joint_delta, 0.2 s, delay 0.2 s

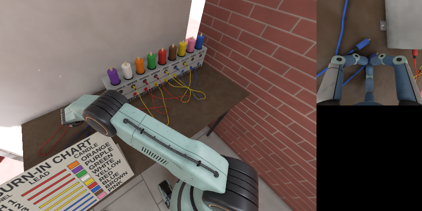R joints -36 63 62 130 -61 1, 581 259 7, 34 -50 -80, -49 -82 30, 8, tips 0 -12 133, 10 6 132, -10 7 133. Torso joints 270. Base. Head -28 54. Camera 37 176 710, 52 -28 -81, -47 -88 0

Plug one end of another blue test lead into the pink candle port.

R499484510502495495492t500503498i497498498m505496496 B500500500
